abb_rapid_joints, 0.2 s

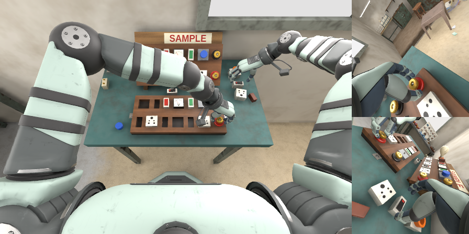R joints 114 29 5 61 -39 -60 -79, 561 -281 55, 0 1 -100, 4 100 1, 60, tips 12 3 105, 20 75 105, 5 75 105, -8 34 55. L joints 110 -2 66 99 27 -7 -74, 365 -167 53, 0 1 -100, 3 100 1, 34, tips 13 -16 104, 20 -62 105, 6 -63 105, -8 -34 55. Torso joints 657. Base. Head 0 63. Camera 118 -1 570, 45 0 -89, 0 -100 0
T_ROB_R: MoveAbsJ [113.8,29.5,5.0,60.5,-38.7,-59.6,-79.1], vmax, fine, tool0;
T_ROB_R: g_MoveTo 59.7;
T_ROB_R: Set_thumb [12.2,3.1,104.6];
T_ROB_R: Set_index [19.8,75.4,105.2];
T_ROB_R: Set_middle [5.3,75.3,105.2];
T_ROB_R: Set_ring [-8.0,33.5,55.1];
T_ROB_L: MoveAbsJ [109.5,-1.8,66.1,99.0,26.5,-7.3,-73.7], vmax, fine, tool0;
T_ROB_L: g_MoveTo 34.0;
T_ROB_L: Set_thumb [12.7,-15.9,104.5];
T_ROB_L: Set_index [19.8,-62.2,105.4];
T_ROB_L: Set_middle [5.5,-62.9,105.4];
T_ROB_L: Set_ring [-8.2,-33.7,55.2];
Set_torso [657.2];
Set_base [0.0,0.0,0.0];
Set_head [0.0,63.0];

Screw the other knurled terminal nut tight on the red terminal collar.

T_ROB_R: MoveAbsJ [113.7,29.5,5.0,60.5,-38.7,-59.6,-79.1], vmax, fine, tool0;
T_ROB_R: g_MoveTo 60.0;
T_ROB_R: Set_thumb [12.2,2.9,104.6];
T_ROB_R: Set_middle [5.2,75.4,105.2];
T_ROB_R: Set_ring [-8.0,33.6,54.7];
T_ROB_L: MoveAbsJ [110.3,-4.3,70.3,106.1,38.9,13.2,-44.5], vmax, fine, tool0;
T_ROB_L: g_MoveTo 34.4;
T_ROB_L: Set_thumb [12.6,-16.1,104.5];
T_ROB_L: Set_index [19.9,-62.1,105.4];
T_ROB_L: Set_middle [5.6,-62.9,105.3];
T_ROB_L: Set_ring [-8.2,-33.7,55.3];
Set_base [0.0,-0.2,0.0];
